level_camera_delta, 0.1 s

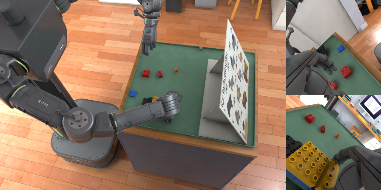R 30 879 478, 0 100 0, 27 0 96, 58, tips 13 5 104, 20 76 105, 5 76 105, -8 36 47, -19 35 43. L -59 838 767, 0 100 -1, 24 0 97, 44, tips 13 -11 104, 20 -67 105, 5 -68 105, -8 -34 55, -18 -33 50. Base. Camera 958, -8 85 52, 100 10 0

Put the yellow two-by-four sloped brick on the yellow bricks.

R496501500500500500485t501520499i499491500m500489499r500500500l500500500 L500500500500500500499t500500500i500501500m500500500r501500500l500500500
